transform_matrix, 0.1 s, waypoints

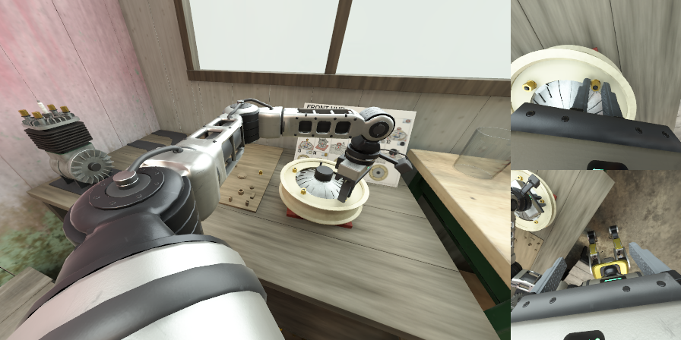R 340 25 488, 0 0 -100, 0 -100 0, 110. L 489 259 115, 0 0 -100, -98 -20 0, 21. Base. Head 60 35. Camera 85 76 452, 42 71 -57, 86 -51 0
right matrix: 1.000 0.000 0.001 0.340 0.000 -1.000 0.001 0.025 0.001 -0.001 -1.000 0.488; gripper: 0.110
left matrix: 0.200 -0.980 0.003 0.489 -0.980 -0.200 0.001 0.259 0.000 -0.003 -1.000 0.115; gripper: 0.021
base: 0.000 0.000 0.000
head: 1.040 0.602

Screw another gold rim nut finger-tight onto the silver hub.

right matrix: 1.000 0.000 0.000 0.340 0.000 -1.000 0.001 0.026 0.000 -0.001 -1.000 0.488
left matrix: 0.643 -0.766 0.002 0.489 -0.766 -0.643 0.002 0.259 0.000 -0.003 -1.000 0.115
head: 1.038 0.601
